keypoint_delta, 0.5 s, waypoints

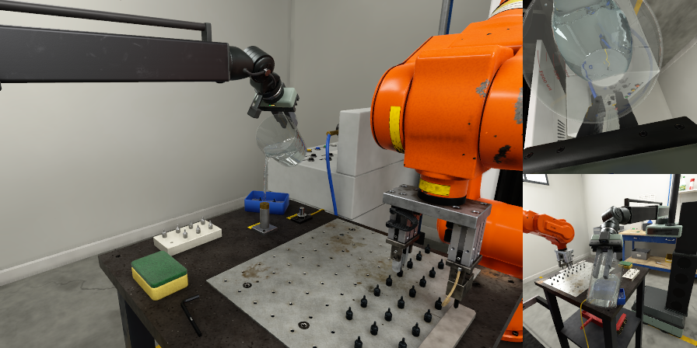R 82 123 970, 37 63 69, -88 0 47, 22. Camera 339, 0 28 96, 100 1 0

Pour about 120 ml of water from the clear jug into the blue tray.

R498499497482496513521496493
